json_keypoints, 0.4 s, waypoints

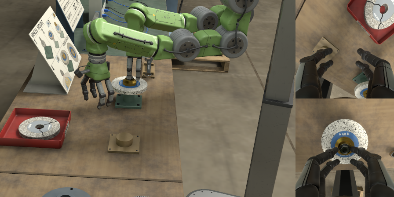R 461 140 132, 0 0 -100, 26 -97 0, 29, tips 18 -23 147, 18 22 147, -18 22 146, -18 -22 146. L 497 442 151, 0 0 -100, 85 -52 0, 61, tips 19 39 146, 18 -39 146, -18 -39 146, -18 39 146. Base. Camera -59 1766 895, 24 -86 -45, -95 -30 6
{"right": {"points": [461.2, 140.6, 251.5, 454.6, 163.6, 131.4, 467.3, 116.4, 131.6], "thumb": [17.9, -22.7, 146.9], "index": [18.4, 22.2, 147.0], "middle": [-18.4, 22.1, 146.3], "ring": [-18.4, -21.9, 146.3]}, "left": {"points": [496.9, 442.5, 271.2, 531.5, 420.7, 151.2, 462.0, 463.2, 151.1], "thumb": [19.0, 38.6, 146.1], "index": [18.4, -38.8, 146.1], "middle": [-18.4, -39.1, 146.4], "ring": [-18.4, 38.6, 146.3]}, "base": [0.0, 0.0, 0.000]}

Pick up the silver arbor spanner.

{"right": {"points": [464.1, 134.6, 251.2, 449.2, 153.4, 131.1, 478.5, 114.4, 131.3], "thumb": [17.9, -22.5, 146.9], "index": [18.4, 22.0, 147.1], "middle": [-18.4, 21.9, 147.1], "ring": [-18.4, -22.0, 146.2]}, "left": {"points": [497.4, 441.9, 271.1, 531.7, 420.4, 151.0, 461.8, 463.1, 151.3], "thumb": [19.0, 38.8, 146.1], "index": [18.4, -39.2, 146.1], "middle": [-18.4, -38.4, 146.4], "ring": [-18.4, 38.9, 146.3]}, "base": [-0.3, -0.2, 0.000]}
